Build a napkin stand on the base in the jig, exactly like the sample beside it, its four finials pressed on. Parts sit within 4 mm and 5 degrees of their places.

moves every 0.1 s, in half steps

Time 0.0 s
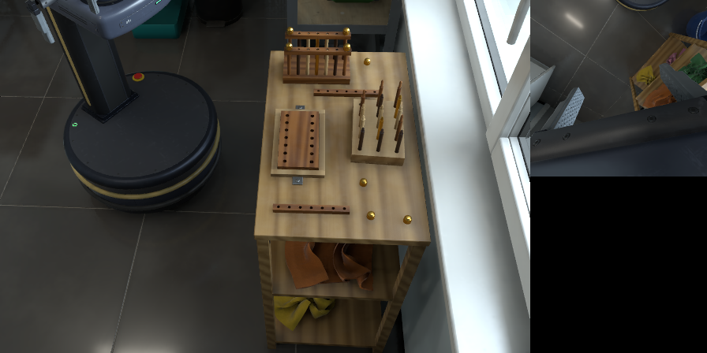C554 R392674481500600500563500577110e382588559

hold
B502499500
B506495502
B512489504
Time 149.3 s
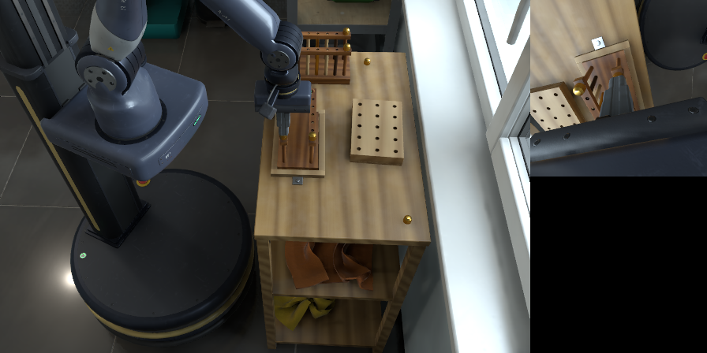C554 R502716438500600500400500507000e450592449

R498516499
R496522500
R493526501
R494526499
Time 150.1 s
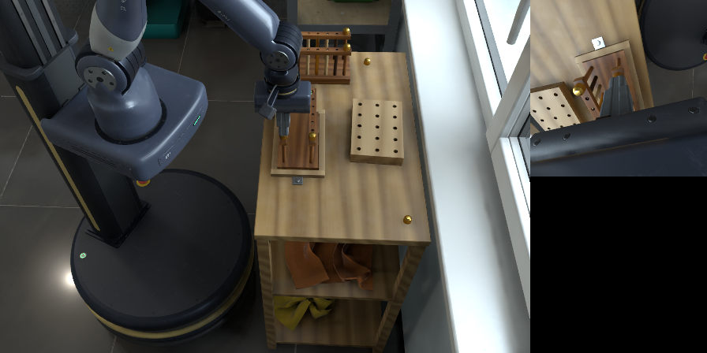C554 R502716438500600500400500507000e450592449

hold
R498502499
hold
R498500499
R500488500
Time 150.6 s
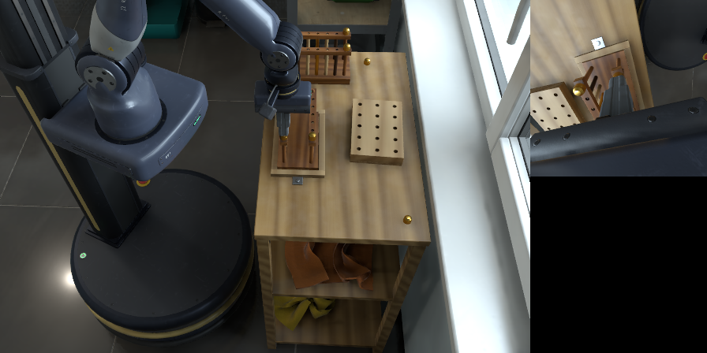C554 R502716438500600500400500507000e450592449

R506476496500500500532
R531478481
R556492464
R575514451
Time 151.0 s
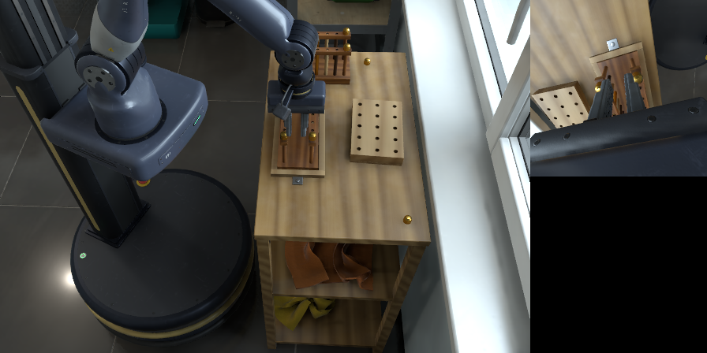C554 R510713433500600500400500507024e452593448

R584532446
R587540445
R587540445
R587540445
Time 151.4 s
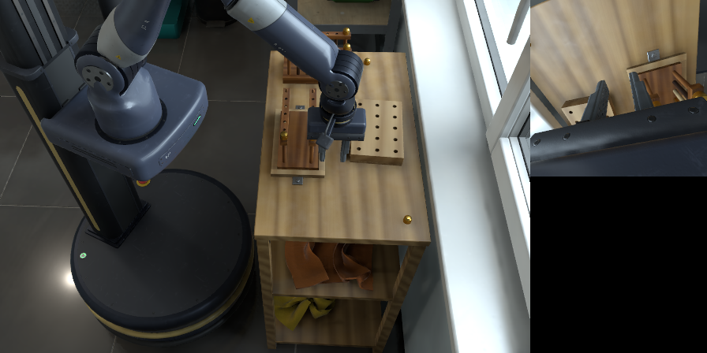C554 R529721422500600500400500507032e469604440

R587540445
R589538446
R589538446
R586538447
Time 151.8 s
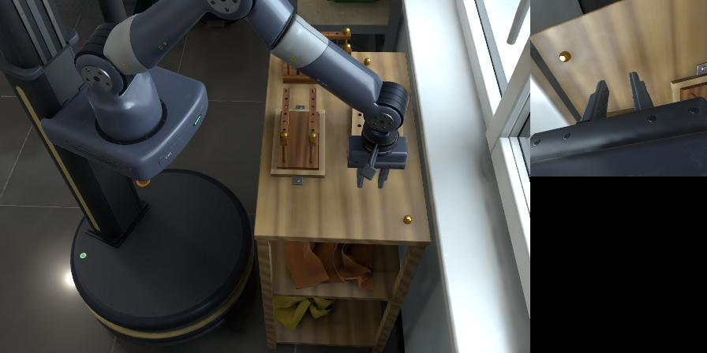C554 R549730410499600500400499507032e483619433

R584538446
R574534453
R562528460
R544520472
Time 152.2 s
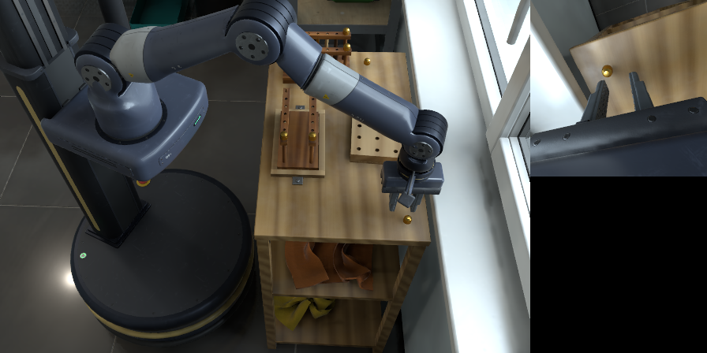C554 R564737400500600500400500507032e494638427

R529512480
R513504491
R503500497
hold
hold
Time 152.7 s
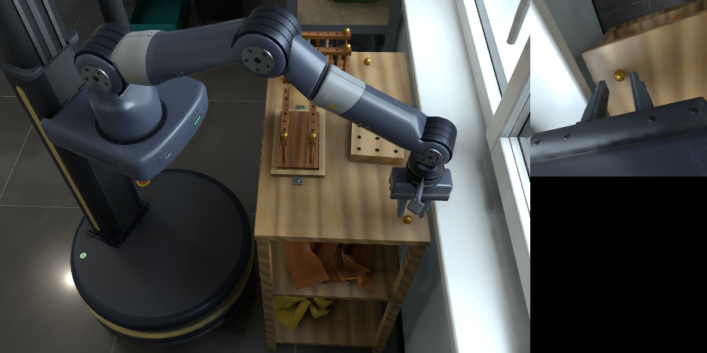C554 R567738398500600500400500507032e496644426

R497520503
R497540503
R497540503
R497524501
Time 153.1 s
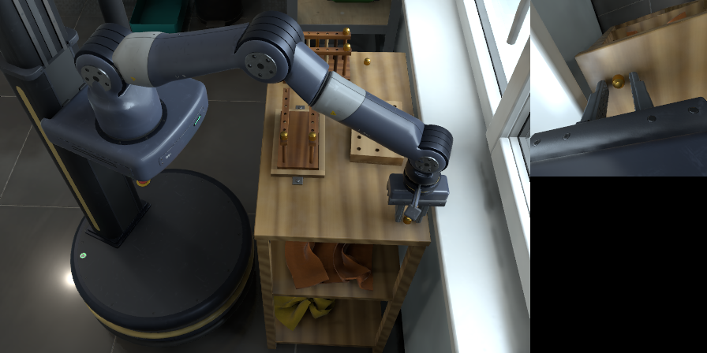C554 R567745399500600500400500507032e497648426

R497512501
hold
R498500499500500500468
hold
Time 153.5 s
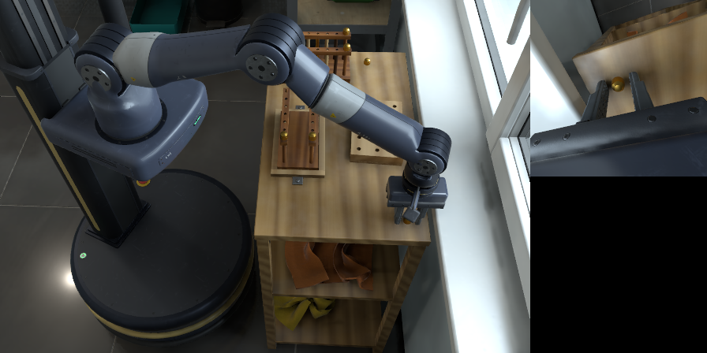C554 R567746399500600500400500507032e497648426

hold
hold
hold
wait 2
R498498499
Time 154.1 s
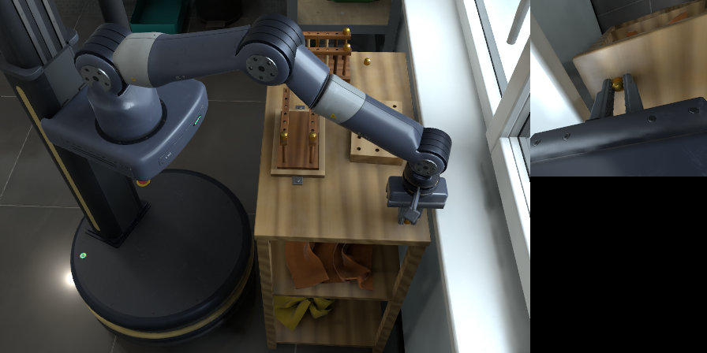C554 R567746399500600500400500507016e497649426

R497492503
R488476512
R477458527
R459452547
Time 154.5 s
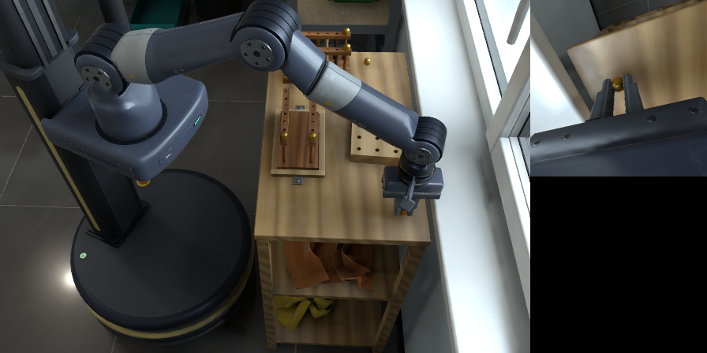C554 R564740403500600500400500507016e495642427

R443456566
R436458578
R435460580
R433462579
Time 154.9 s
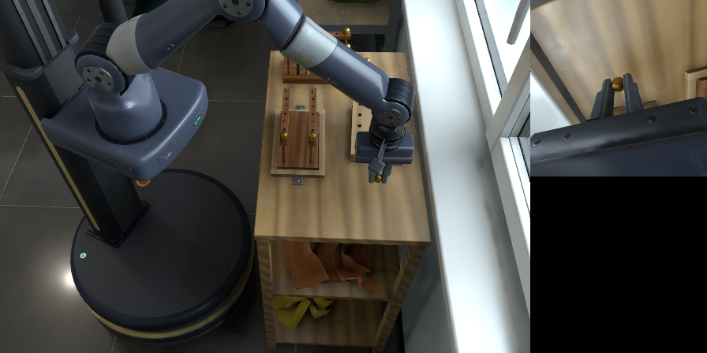C554 R550732420500600499400500507016e487623436

R434462577
R434462577
R434462577
R434462577
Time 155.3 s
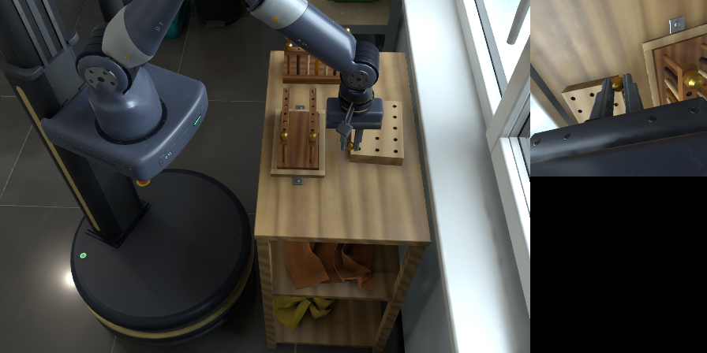C554 R536724436500600499400500507016e477610445

R433462579
R436462578
R436462578
R434462577
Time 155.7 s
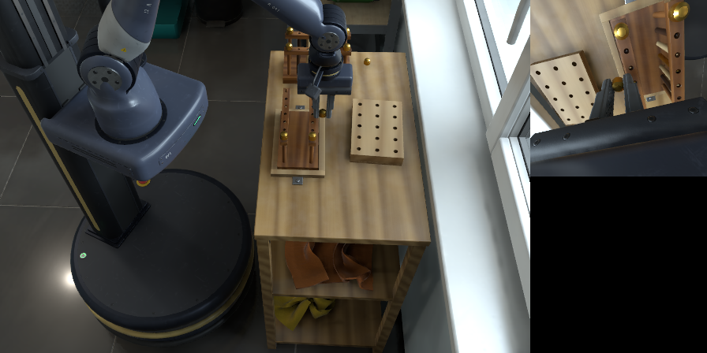C554 R524717451500600499400500507016e464599454

R434464577
R434466577
R436472576
R449494563
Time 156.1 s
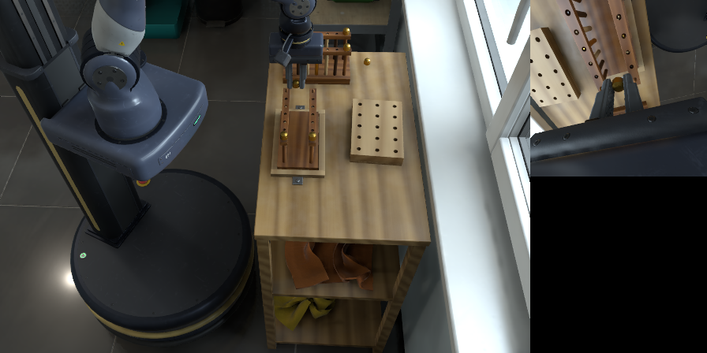C554 R508710470500600499400501507016e451592461

R462516544
R480526524
R491522509
R497512501
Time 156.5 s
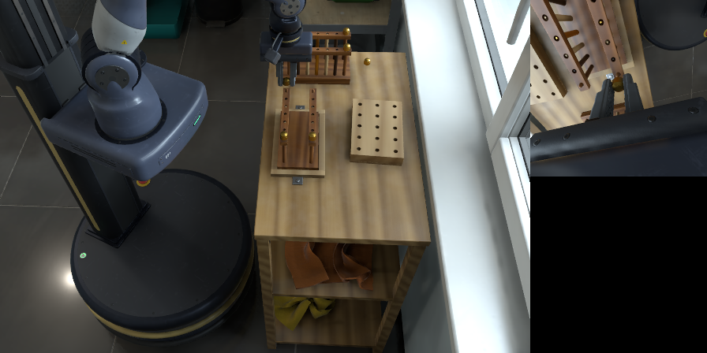C554 R504715475500600500400500507016e451593463

R499504497
R499500497
hold
R498500499
R499508497
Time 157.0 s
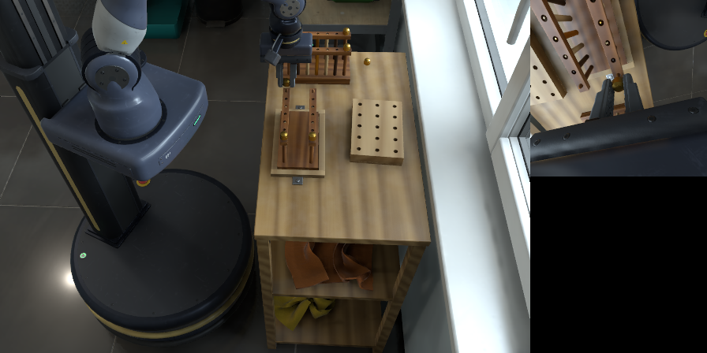C554 R504716474500600500400500507016e451593463

R500516496
R499520497
R498518499
R498510499
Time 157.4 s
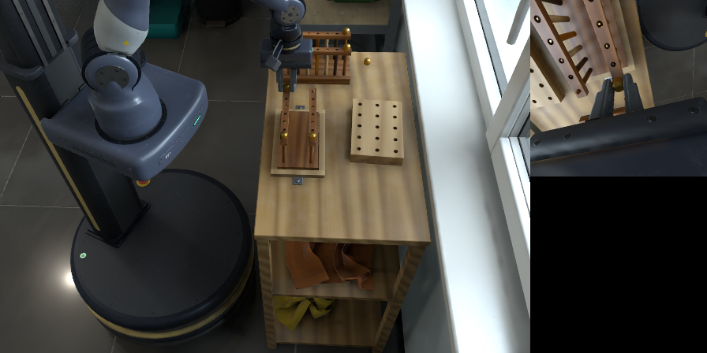C554 R504720474500600500400500507016e454594464

hold
hold
R498498499500500500510
hold
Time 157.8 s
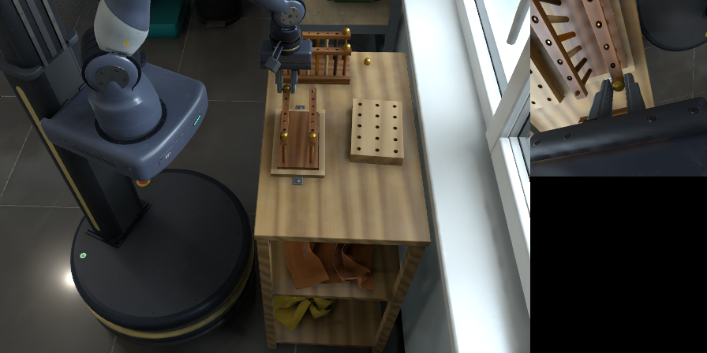C554 R504720474500600500400500507024e455594464

hold
hold
hold
R499496497
R499490497
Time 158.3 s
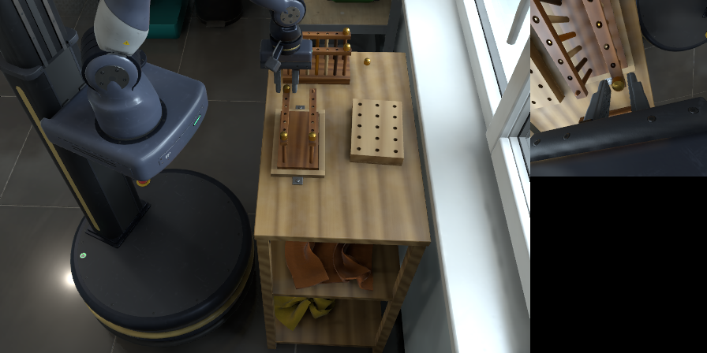C554 R504719474500600500400500507026e455594464

R499476497
R498468499
R498476499
hold
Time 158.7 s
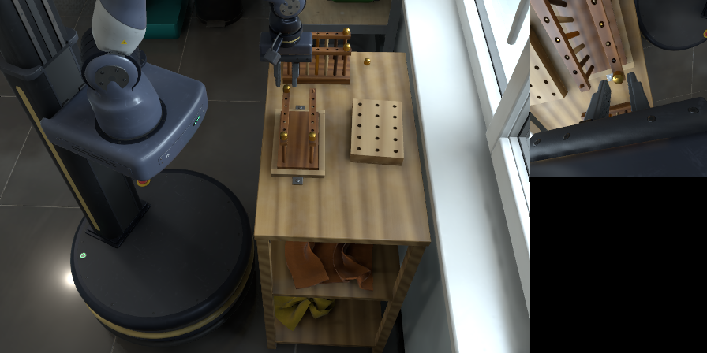C554 R504715474500600500400500507026e451593463

hold
R498500499500500500474
hold
hold
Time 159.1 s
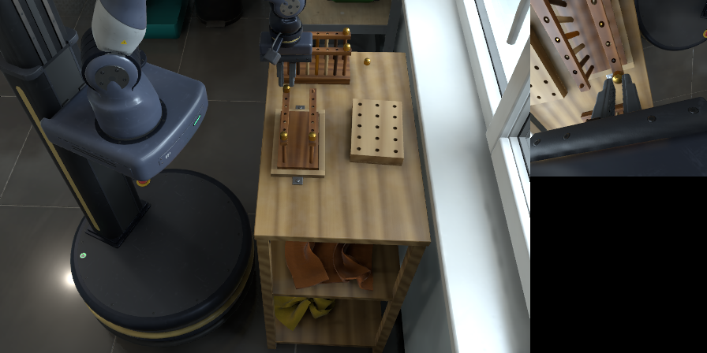C554 R504715474500600500400500507009e451593463

hold
hold
hold
R499500497
R499506497
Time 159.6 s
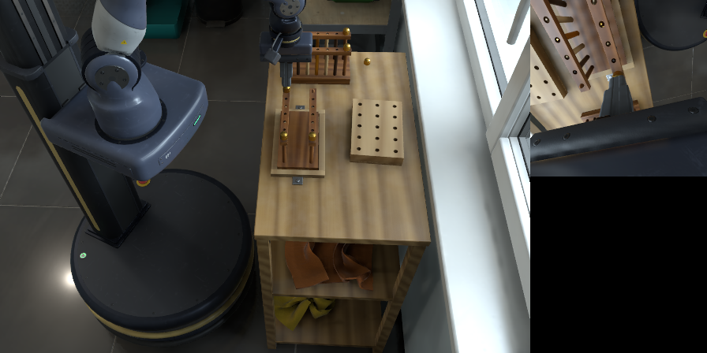C554 R504715474500600500400500507000e451593463

R498512499
R498516499
R496516498
R495522497
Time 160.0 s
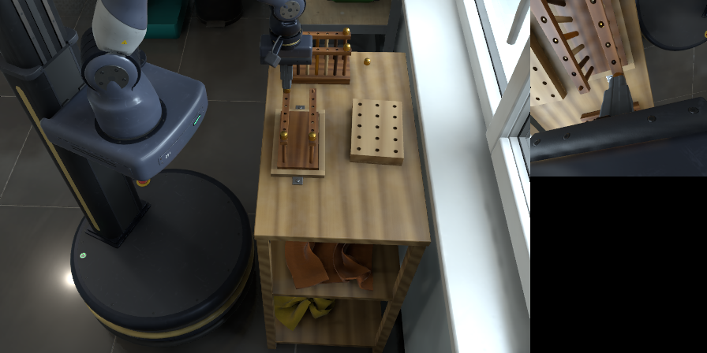C554 R504716474500600500400500507000e452593463

R495526497
R495528497
R495526497
R496514498
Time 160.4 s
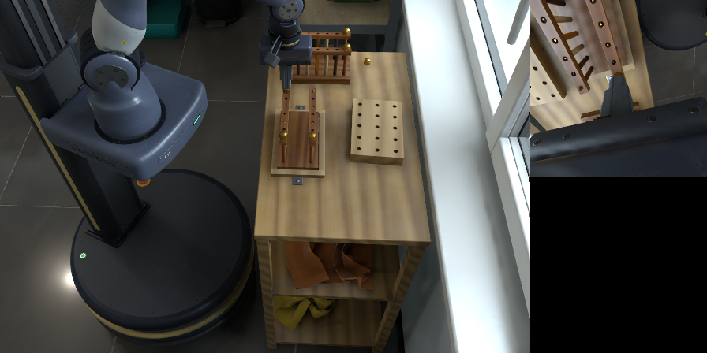C554 R504716474501600500400501507000e452593463

R498504499
R500502500
hold
hold
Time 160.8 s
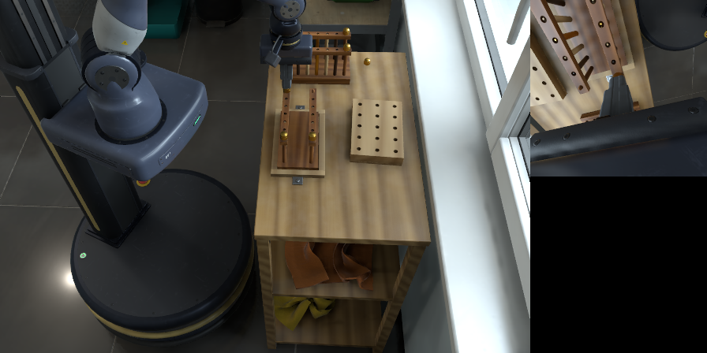C554 R504716474500600500400500507000e452593463

R499488497
R502478501500504500532
R518482517500516500500
R537494535500530500500
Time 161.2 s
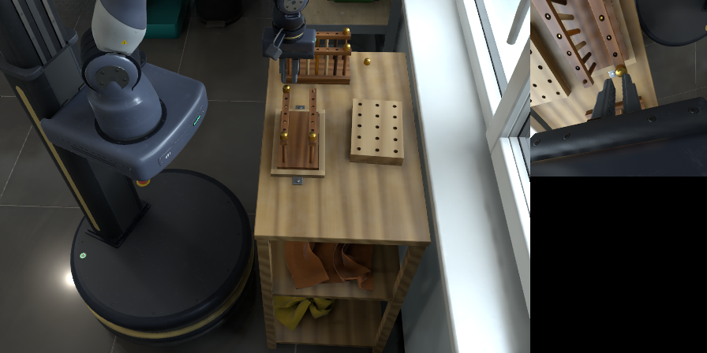C554 R506713475500600499401500512013e451593464

R550500545500538500500
R553500548501538498500
R554500549501536498500
R553500548502538501500
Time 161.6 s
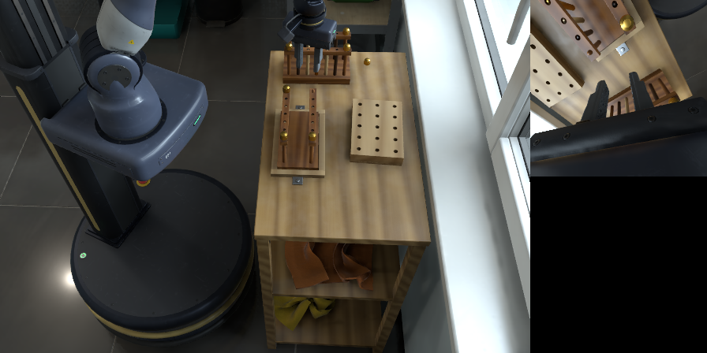C554 R519713487500600499409500542032e459597469

R553502548502538501500
R554502549501538498500
R554500549501538498500
R553500548501538498500
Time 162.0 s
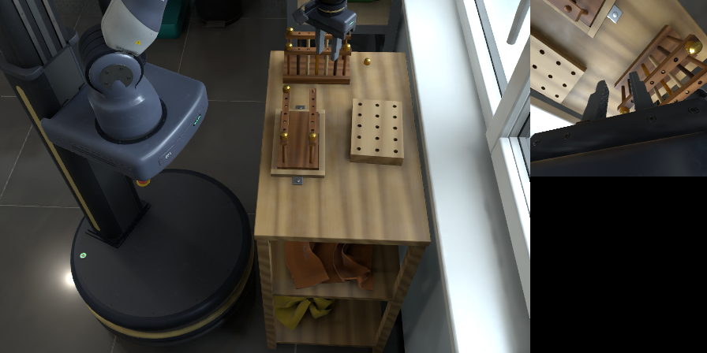C554 R531714498500600500425500566032e467604475

R553500548500536500500
R554500549500536500500
R553500548501538498500
R553500548501538498500
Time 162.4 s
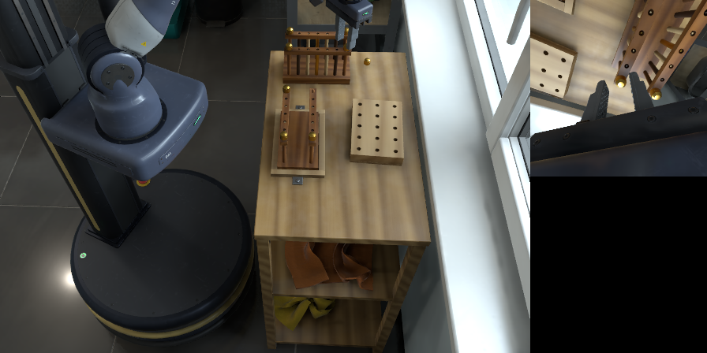C554 R541714508500600499444500583032e475612481

R554502549501538498500
R553502548501538498500
R553506548501536498500
R552514546501536498500
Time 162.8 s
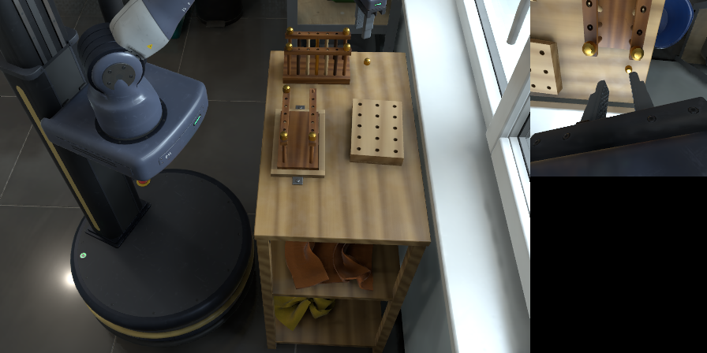C554 R555715520500600499472501596032e483623487

R541534536502538501500
R530552527502538501500
R517564516501538498500
R504568506501538498500
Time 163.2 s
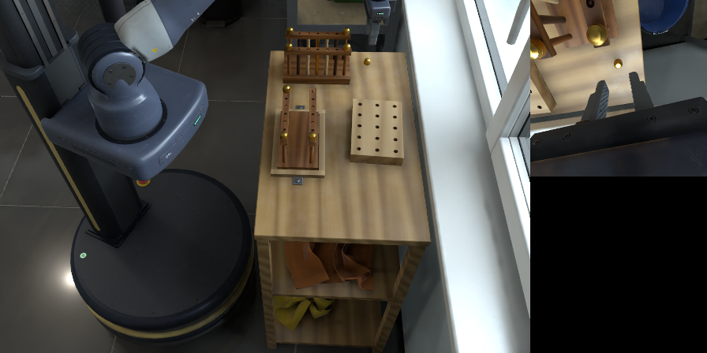C554 R561725525499600500497500600032e490636491

R500564500501538498500
R498554499501536498500
R498536499500536500500
R496524498500536500500
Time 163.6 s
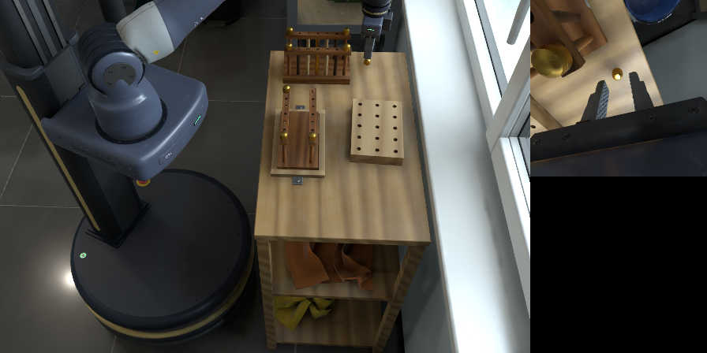C554 R561737525500600500528500596032e492642493

R498510499500522500500
R498502499
hold
R498498499501500498500
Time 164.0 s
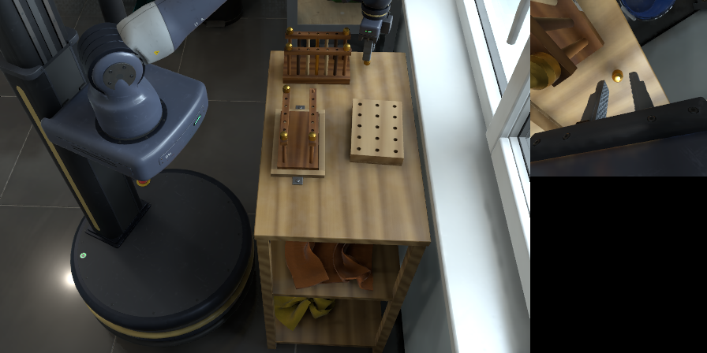C554 R561739525500600500534500594032e492643493

hold
hold
R497518497
R496536494
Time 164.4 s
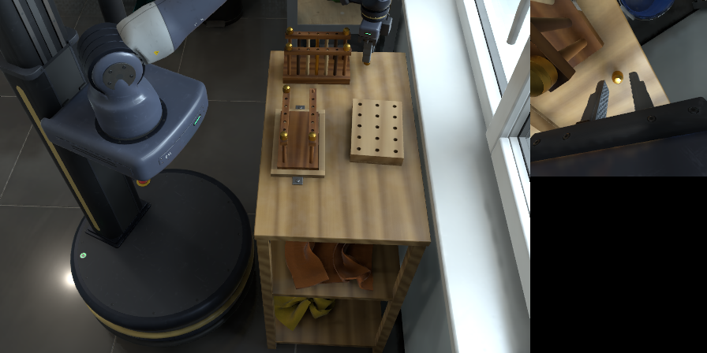C554 R561741525500600500534500594032e492644493

R498538495
R498524499
R498512499
hold
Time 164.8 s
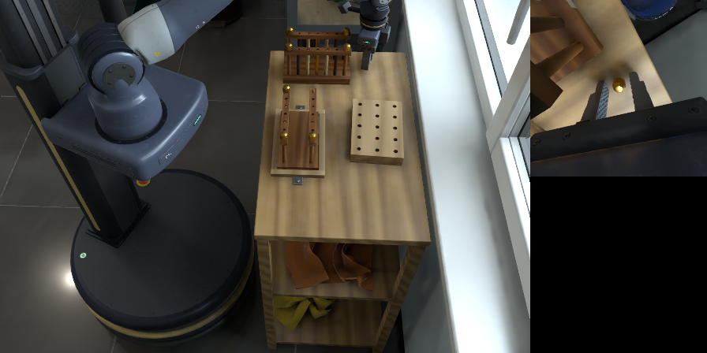C554 R561746524500600500534500594032e494647493

R498500499500500500468
hold
hold
hold
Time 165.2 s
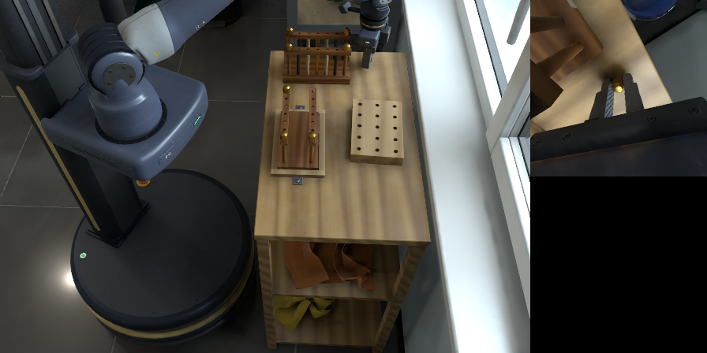C554 R561746524500600500534500594017e494647493

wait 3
R498496499
R498490499
R498468499
R498444499
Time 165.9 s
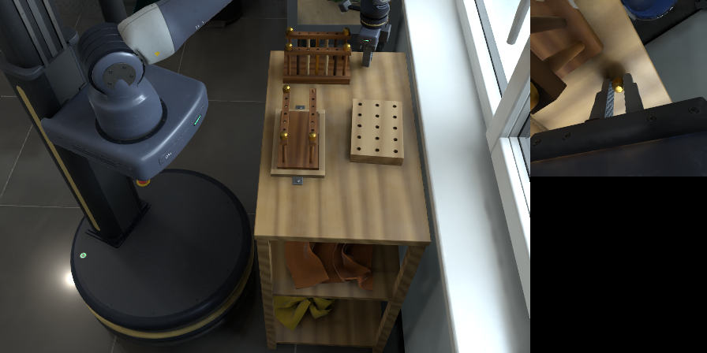C554 R561743524500600500534500594017e493645493

R498420499
R498404499
R494396493
R486400483
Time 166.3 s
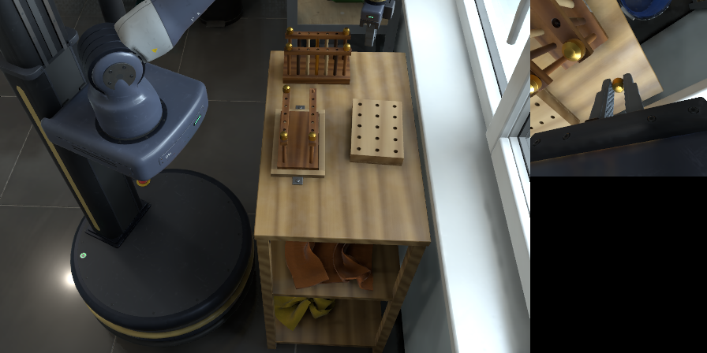C554 R560724524500600500534500594017e489635491

R468426459
R450454437
R438478423
R434490419
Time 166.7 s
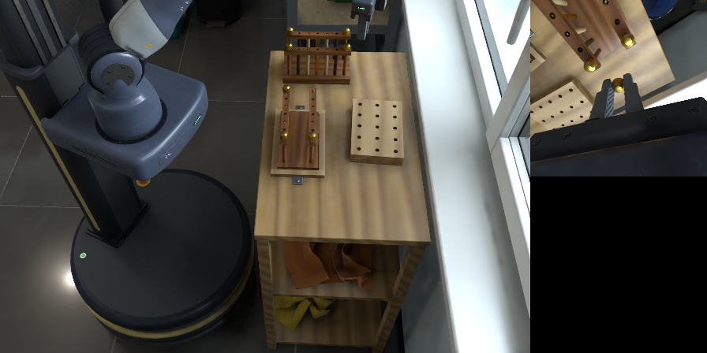C554 R551713512500600500534500594017e481618483

R433496416
R435496417
R435498417
R435498417
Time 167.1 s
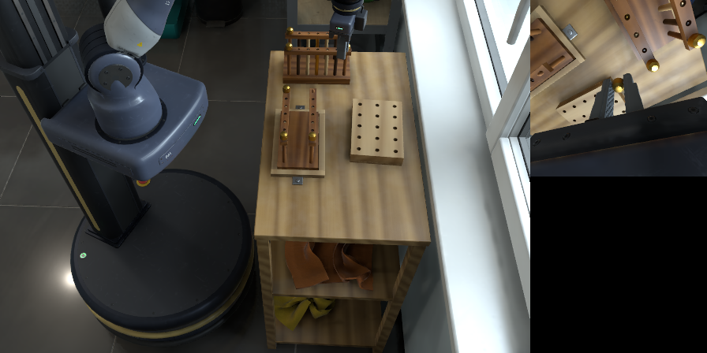C554 R537713494500600500534500594017e471606474

R435498417
R436498420
R445500433
R456504447
